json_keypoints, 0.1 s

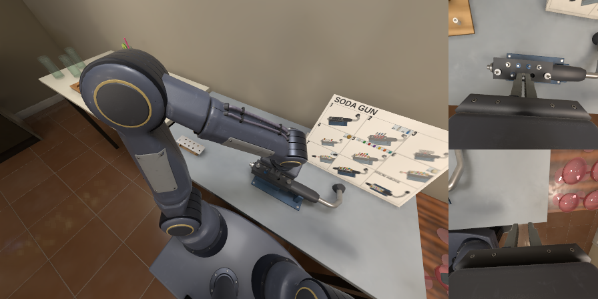R 266 -420 182, 0 0 -100, -1 -100 0, 20. L 346 20 133, 30 0 -95, 0 -100 0, 6. Base. Head 33 54. Camera 32 38 619, 49 31 -81, 54 -84 0
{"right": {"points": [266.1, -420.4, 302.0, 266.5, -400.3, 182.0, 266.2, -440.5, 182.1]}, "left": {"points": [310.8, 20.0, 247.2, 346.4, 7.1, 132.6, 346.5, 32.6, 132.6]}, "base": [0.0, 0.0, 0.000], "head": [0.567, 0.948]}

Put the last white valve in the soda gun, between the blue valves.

{"right": {"points": [266.1, -420.5, 302.0, 266.4, -400.4, 182.0, 266.2, -440.6, 182.0]}, "left": {"points": [310.4, 20.9, 239.0, 346.1, 10.8, 124.4, 346.1, 30.8, 124.4]}, "base": [-0.2, 0.0, 0.000]}
